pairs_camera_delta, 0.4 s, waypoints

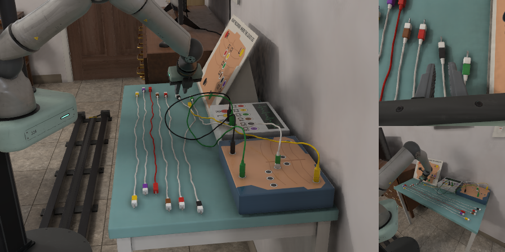R -30 -128 1622, -16 49 86, 95 -15 26, 19. Base. Camera 567, -3 -92 -39

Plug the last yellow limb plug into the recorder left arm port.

position x=-9 y=+2 z=+39 rotation rx=-0.1 ry=+0.0 rz=+0.0 | base forward=+0 left=+0 turn_left=+0.0
